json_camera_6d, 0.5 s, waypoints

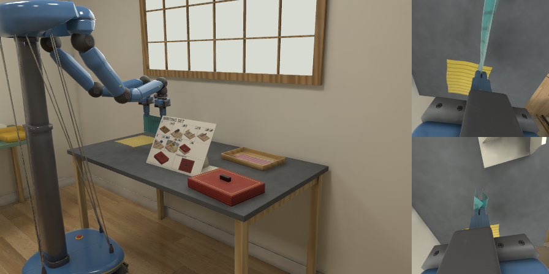R -275 -124 2247, 2 97 24, -70 19 -69, 2. L -400 -152 2365, 2 97 25, -70 20 -69, 2. Base. Camera 654, -2 -97 -25
{"right": {"position": [-0.275, -0.124, 2.247], "rotation": [0.713, 0.156, -0.683, -0.700, 0.189, -0.688], "gripper": 0.002}, "left": {"position": [-0.400, -0.152, 2.365], "rotation": [0.718, 0.164, -0.676, -0.696, 0.195, -0.691], "gripper": 0.002}, "base": [0.000, 0.000, 0.000]}

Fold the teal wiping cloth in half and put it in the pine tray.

{"right": {"position": [-0.352, -0.103, 2.206], "rotation": [0.701, 0.160, -0.695, -0.712, 0.186, -0.677], "gripper": 0.001}, "left": {"position": [-0.475, -0.131, 2.326], "rotation": [0.707, 0.170, -0.687, -0.707, 0.180, -0.684], "gripper": 0.000}, "base": [0.000, 0.000, 0.000]}
